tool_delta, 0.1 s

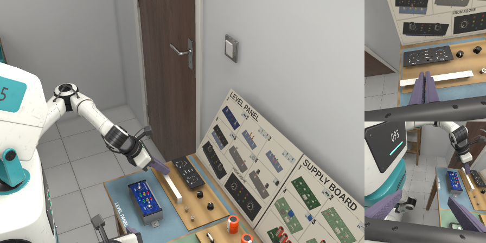R -226 877 705, -30 61 73, 93 0 38, 128. L -84 1002 1113, 56 79 26, 42 0 -91, 4. Camera 1056, -1 58 82, 100 2 0

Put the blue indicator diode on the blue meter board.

R500500500 L506500493500500500502
